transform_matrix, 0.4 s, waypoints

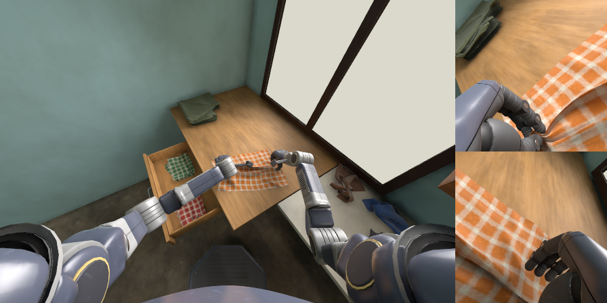R 575 -266 791, 1 0 -100, 98 19 1, 43, tips 15 19 124, 21 77 126, 4 77 125, -13 78 121, -28 80 109. L 535 7 804, 1 1 -100, -99 -14 -2, 0, tips 15 -41 123, 25 -51 125, 6 -52 124, -10 -43 56, -22 -41 51. Base. Head 0 52. Camera 109 -1 1507, 61 0 -79, 0 -100 0
right matrix: -0.187 0.982 0.008 0.575 0.982 0.187 0.004 -0.266 0.002 0.008 -1.000 0.791; gripper: 0.043; thumb: 0.015 0.019 0.124; index: 0.021 0.077 0.126; middle: 0.004 0.077 0.125; ring: -0.013 0.078 0.121; little: -0.028 0.080 0.109
left matrix: 0.142 -0.990 0.015 0.535 -0.990 -0.142 0.009 0.007 -0.007 -0.016 -1.000 0.804; gripper: 0.000; thumb: 0.015 -0.041 0.123; index: 0.025 -0.051 0.125; middle: 0.006 -0.052 0.124; ring: -0.010 -0.043 0.056; little: -0.022 -0.041 0.051
base: 0.000 0.000 0.000
head: 0.001 0.906

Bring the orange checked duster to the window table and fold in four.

right matrix: -0.187 0.982 0.010 0.579 0.982 0.186 0.004 -0.267 0.002 0.011 -1.000 0.778; gripper: 0.046; thumb: 0.015 0.016 0.124; ring: -0.013 0.077 0.121
left matrix: 0.142 -0.990 0.015 0.534 -0.990 -0.142 0.009 0.007 -0.007 -0.016 -1.000 0.804; thumb: 0.020 -0.073 0.105; index: 0.019 -0.033 0.116; middle: 0.005 -0.036 0.115; little: -0.022 -0.041 0.052
